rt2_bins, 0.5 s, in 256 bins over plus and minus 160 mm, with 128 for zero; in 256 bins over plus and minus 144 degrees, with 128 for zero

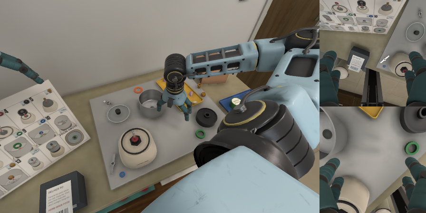R 334 -384 153, 2 -11 -99, -94 -33 2, 105, tips 18 -61 131, 19 60 132, -19 61 131, -19 -61 131. L 578 0 380, 0 0 -100, 0 -100 0, 112, tips 19 66 131, 19 -66 131, -19 -66 131, -19 66 131. Base. Head -46 50. Camera 107 -58 653, 44 -46 -77, -72 -69 0

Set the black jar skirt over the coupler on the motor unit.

0 96 68 105 126 127 107 15 128 128 128 128 128 128 128 128 128 128 128 128 128 128 128 128 128 128 0 128 128 128 128 128 128 128 128 128 128 128 128 128 128 128 128 128
